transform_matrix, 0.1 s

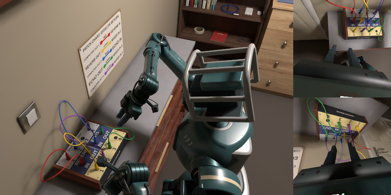R 388 -95 258, 55 15 -82, -25 97 0, 36. L 374 184 260, 50 -29 -82, -51 -86 0, 36. Base. Camera 195 617 1078, 8 -72 -69, -99 -11 -1
right matrix: -0.795 -0.253 0.552 0.388 -0.207 0.967 0.146 -0.095 -0.571 0.001 -0.821 0.258; gripper: 0.036
left matrix: 0.703 -0.508 0.498 0.374 -0.416 -0.861 -0.292 0.184 0.577 -0.002 -0.817 0.260; gripper: 0.036
base: 0.000 0.000 0.000

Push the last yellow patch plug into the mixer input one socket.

done
